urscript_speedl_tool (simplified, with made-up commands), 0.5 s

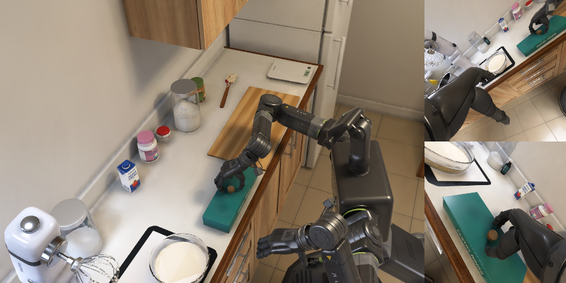R -6 1257 1064, -3 100 -2, -100 -3 -7, 56, tips 15 11 124, 24 83 125, 7 82 126, -10 41 64, -22 40 58. L 132 1048 639, 0 100 0, 90 0 -43, 96, tips 15 12 123, 21 -106 124, 4 -106 125, -13 -107 122, -28 -104 102. Base. Camera 1331, -4 69 73, 100 6 0

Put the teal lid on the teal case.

right: speedl(in_tool([0.000, 0.001, -0.041, 0.00, 0.00, 0.00]), a=5)
right: rq_move(105)
right: set_thumb([0.000, 0.000, 0.000])
right: set_index([0.000, 0.000, 0.000])
right: set_middle([0.000, 0.000, 0.000])
right: set_ring([0.000, 0.000, 0.003])
right: set_little([0.001, -0.001, 0.002])
left: speedl(in_tool([0.000, 0.000, 0.000, 0.00, 0.00, 0.00]), a=5)
left: rq_move(0)
left: set_thumb([0.000, 0.000, 0.000])
left: set_index([0.000, 0.000, 0.000])
left: set_middle([0.000, 0.000, 0.000])
left: set_ring([0.000, 0.000, 0.000])
left: set_little([0.000, 0.000, 0.000])
set_base([0.000, 0.000, 0.000])
